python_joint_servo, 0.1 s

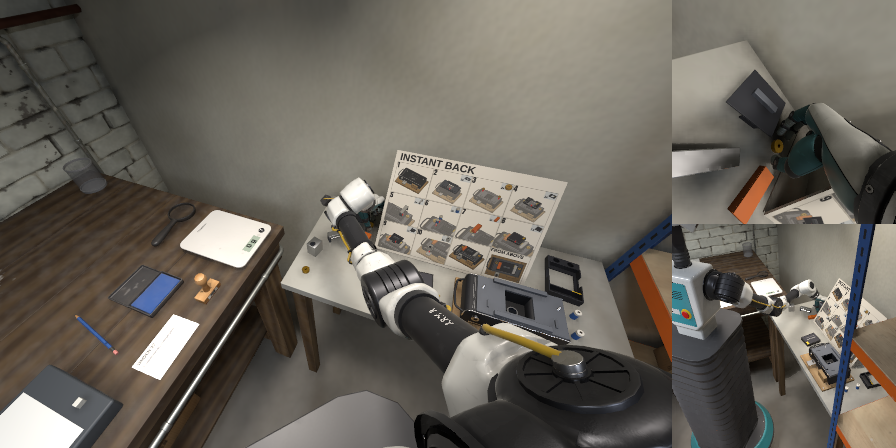R joints 42 10 41 -25 -60 36, 602 -423 873, -17 -19 -97, 79 -61 -2, 32, tips 15 23 125, 24 70 125, 6 70 125, -10 41 66, -21 39 60. Torso joints 433. Base. Head -26 46. Camera 67 -39 1537, 63 -30 -72, -44 -90 0
arm.servo_j([0.730, 0.170, 0.718, -0.445, -1.052, 0.626])
arm.gripper.move(0.032)
arm.move_thumb(0.015, 0.023, 0.125)
arm.move_index(0.024, 0.070, 0.125)
arm.move_middle(0.006, 0.070, 0.125)
arm.move_ring(-0.010, 0.041, 0.066)
arm.move_little(-0.021, 0.039, 0.060)
torso.move(0.433)
base.move(0.000, 0.000, 0.000)
head.move(-0.450, 0.798)

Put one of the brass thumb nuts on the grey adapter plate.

arm.servo_j([0.729, 0.172, 0.705, -0.442, -1.039, 0.631])
arm.move_thumb(0.015, 0.023, 0.124)
arm.move_middle(0.006, 0.071, 0.125)
